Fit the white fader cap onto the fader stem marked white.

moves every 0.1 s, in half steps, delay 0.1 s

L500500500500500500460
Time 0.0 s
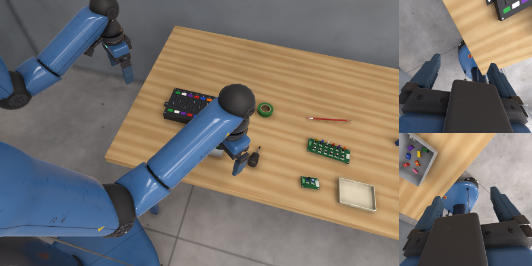C555 R528663343500600500559500419094e468626294 L446663423500600500559500420094e390630371

R499500498 L507498496503502497460
R503500497 L520496490508506492460
R506500492 L542492480509512489460
R509498487 L562490470508518490460
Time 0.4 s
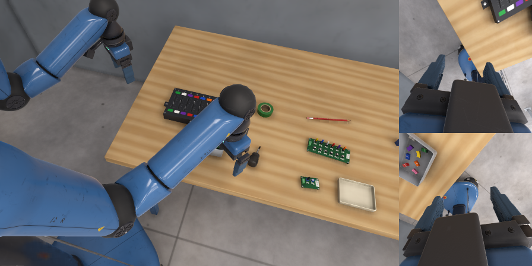C555 R528663343500600500559500419094e468626294 L449663421504600504557501418070e390630370

R514498482 L577488464504522493460
R517500479 L587486461501526498460
R518502476 L593486460500526500460
R521500471 L592486458500526500470
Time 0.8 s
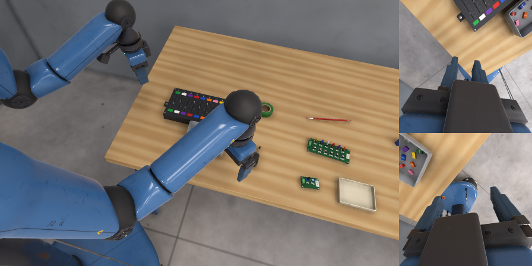C555 R531663339500600500559500419094e469626293 L466660413508599506541502409022e395629371

R521500469 L590486458498526501500
R522498467 L590484458497528505500
R521500465 L590484458498528507500
R521500463 L590484458498526507500
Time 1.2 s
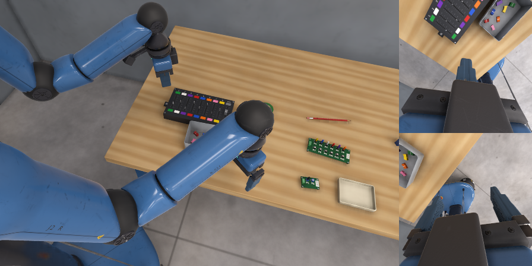C555 R536663332500600500559500419094e470626292 L487657404506600503522502402000e410625375

R519500464 L590484458498526507500
R518498466 L590484458498526507500
R516500469 L590486458497526505500
R515500471 L590484458499526502500
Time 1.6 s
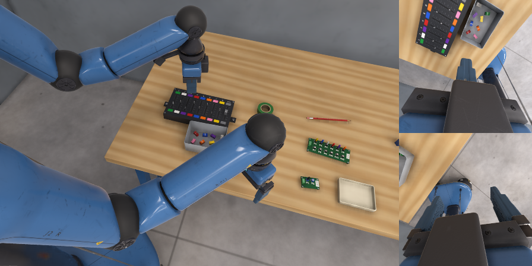C555 R540663324500600500559500419094e471626289 L507654395501600501502501400000e429617376

R512498476 L587484461500524500500
R509498481 L581486463499524498500
R505500486 L565490472499520498500
R504500491 L545492481499512498500
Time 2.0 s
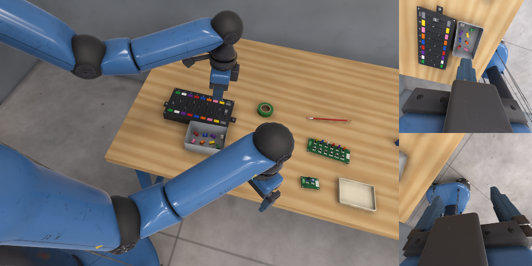C555 R543663319500600500559500419094e472626288 L525651386499600500483500401000e445604374

L524494489499506498500
R499498498
hold
hold
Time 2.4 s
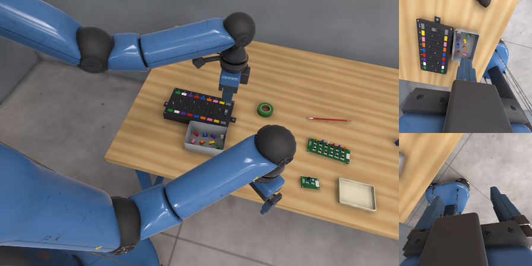C555 R543663318500600500559500419094e472626288 L530650384500600500479500402000e451599373

hold
R500504500 L500504500
R500512500e500512500 L500512500e500512500
R498524501e500526500 L500524500e500526500
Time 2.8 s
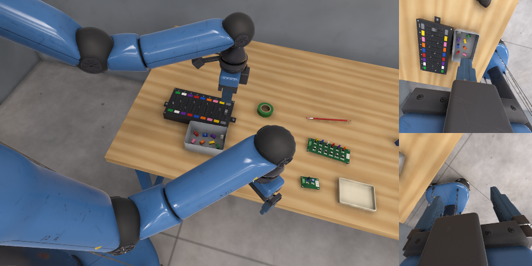C555 R543664318500600500559500419094e472626288 L530651384500600500479500402000e451599373

R498534501e500538500 L500534500e500536500
R501544502e500540500 L500544500e500540500
R500550500e498542501 L500550500e500540500
R500544500e500540500 L500546500e500540500
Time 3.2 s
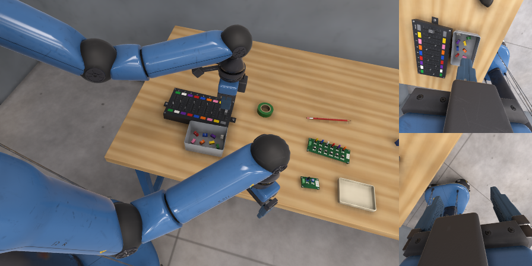C555 R543673318500600500559500419094e472633288 L530660384500600500479500402000e451606373

R500538500e500540500 L500540500e500540500
R500538500e500540500 L498538501e500540500
R500540500e500540500 L498538501e500540500
R500540500e500540500 L500540500e500540500
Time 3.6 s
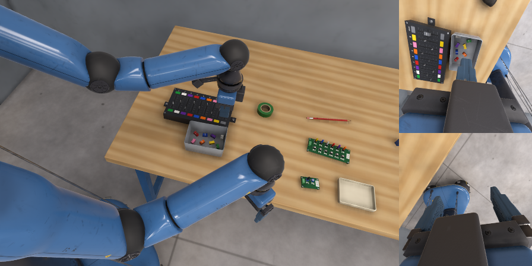C555 R543682318500600500559500419094e472642287 L530669385500600500479500402000e450615373

R500538500e500540500 L500538500e502540499
R500538500e500540500 L500538500e500540500
R500538500e500540500 L500538500e500540500
R498540499e500540500 L499540498e500540500
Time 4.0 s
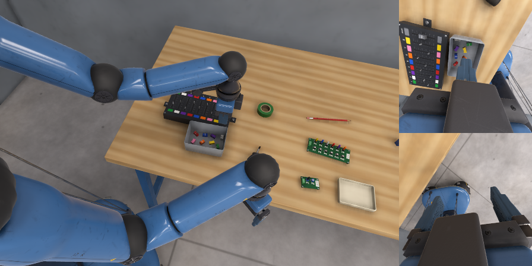C555 R543691318500600500559500419094e472651288 L530678385500600500479500402000e450624373

R498538499e500540500 L499538498e500540500
R500538500e500540500 L498540501e500540500
R500538500e500540500 L498538501e500540500
R500538500e500540500 L500538500e500538500
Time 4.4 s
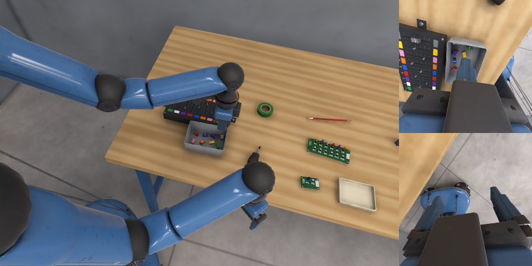C555 R543700318500600500559500419094e472660287 L529687385500600500479500402000e450633373

R500532500e502540501 L500532500e502538499
R500520500e504534501 L500520500e502532499
R500508500e502518501 L500508500e502516499
hold
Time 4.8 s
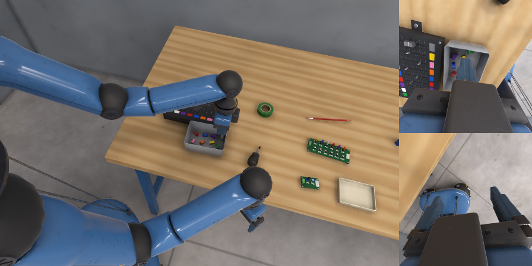C555 R543706318500600500559500419094e472668288 L530693385500600500479500402000e451641373

hold
hold
hold
L497516497
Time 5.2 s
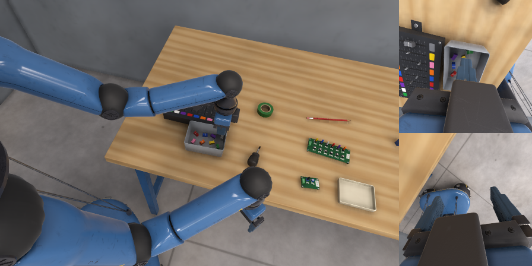C555 R543706318500600500559500419094e472668288 L530693385500600500479500402000e451641373

L494534493
L490552488
L492562486
L495556489
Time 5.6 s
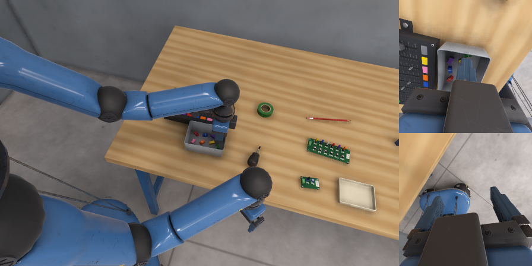C555 R543706318500600500559500419094e472668288 L528702383500600500479500402000e449643372

L499542496
L500526500
L500514500
L499506498
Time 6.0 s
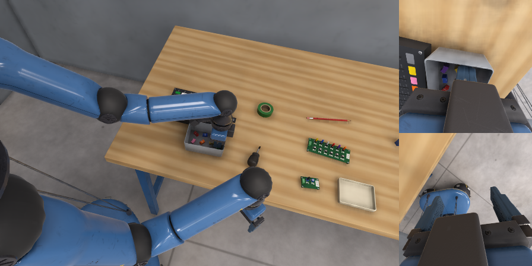C555 R543706318500600500559500419094e472668288 L528710382500600500479500402000e449644372

L498504494
L497504490
L497504488
L497504490
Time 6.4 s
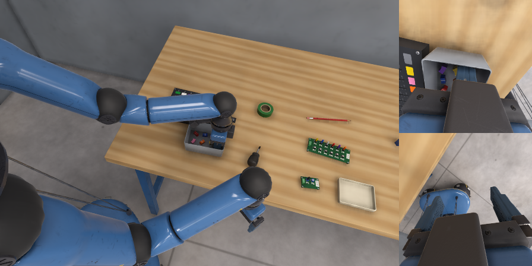C555 R543706318500600500559500419094e472668288 L528710381501600500479500402000e449644371

L498502492
L498498494
L498492501
L506492523
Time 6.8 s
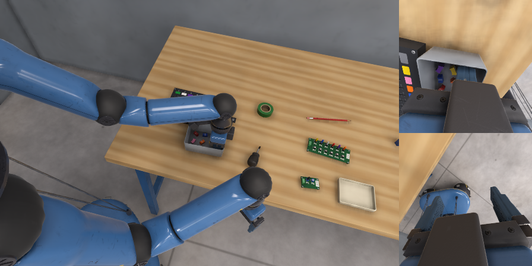C555 R543706318500600500559500419094e472669288 L528710379500600500479500402000e448644370

L513496546
L515500556
L512502553
L507504533
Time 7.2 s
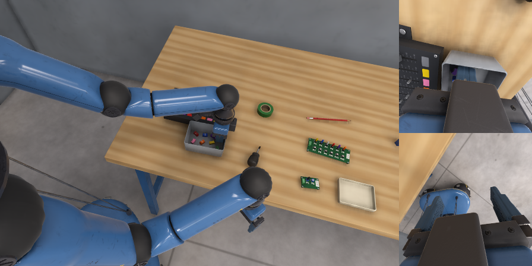C555 R543706318500600500559500419094e472668288 L530709389500600500479500402000e451640374

L503506510
L495504497
L490504492
L484504488
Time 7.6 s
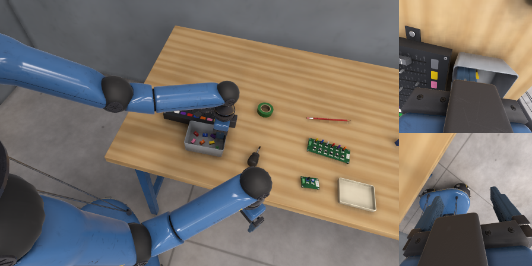C555 R543706318500600500559500419094e472668288 L530710391501600500479500402000e453638377

L479504485
L480504487
L485502490
L492498494
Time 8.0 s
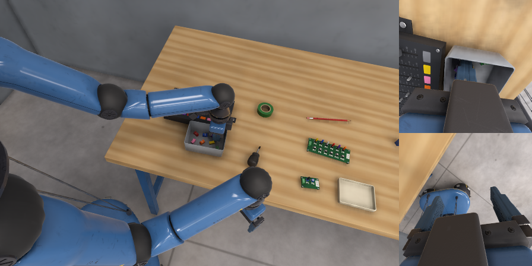C555 R543706318500600500559500419094e472668288 L527710389501600500479500402000e448644375

L499492498499500498500
L510490499495500483500
L516492500492500465525
L517498502492500457500
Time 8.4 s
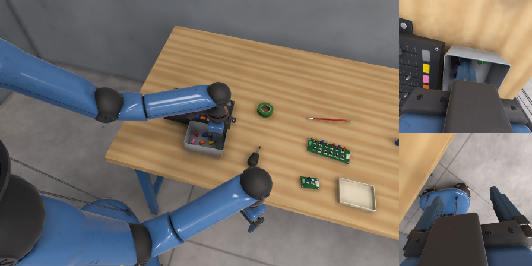C555 R543706318500600500559500419094e472669288 L528709388510600498479500402000e445647375

L517498502492500457500
L510500499494500472500
hold
hold
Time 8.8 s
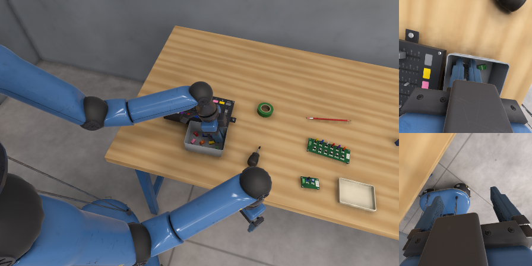C555 R543706318500600500559500419094e472668288 L530708388534594493479500402019e433657374

hold
hold
hold
hold
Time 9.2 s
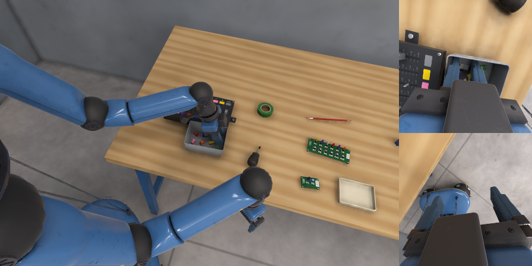C555 R543706318500600500559500419094e472668288 L531708388534594493479500402025e433657375

L500498500
hold
hold
L500498500
hold
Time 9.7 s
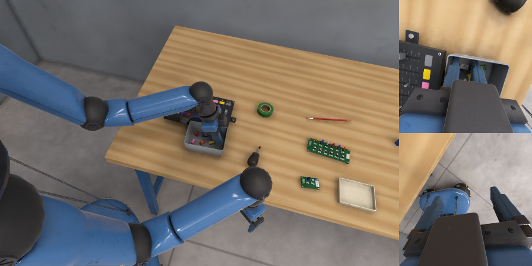C555 R543706318500600500559500419094e472668288 L531708388533594493479500402025e433657375

hold
hold
L500502500500504500500
L500506500500506500500
L500510500
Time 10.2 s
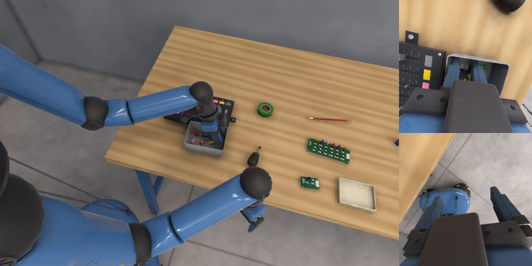C555 R543706318500600500559500419094e472668288 L531708388533594493477500403025e433657375

L499510498
L499508498
L498508501
L498504501
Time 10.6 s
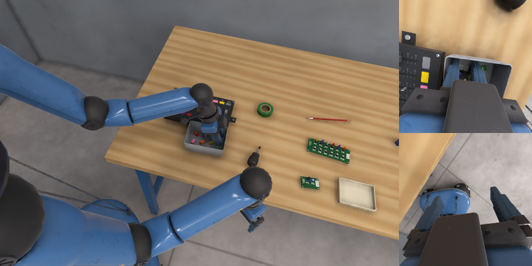C555 R543706318500600500559500419094e472668288 L531711388533594492477500403025e433657375

hold
L500500500500500500475
L500500500
hold
hold
